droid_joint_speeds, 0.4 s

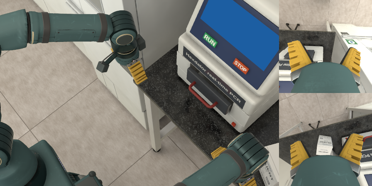R joints -2 22 -7 88 -19 70 3, 560 -285 1148, 0 0 -100, 0 100 0, 87. L joints -23 20 -11 99 -17 67 20, 517 139 1159, 0 0 -100, 0 100 0, 87. Torso joints 126. Camera 294 -376 2127, 18 39 -90, 83 -56 -8

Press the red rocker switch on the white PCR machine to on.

[0.00, 0.00, 0.00, 0.00, 0.00, 0.00, 0.00, 0.00, -0.05, 0.03, 0.01, 0.04, -0.10, -0.08, 0.03, 0.46, 0.000]
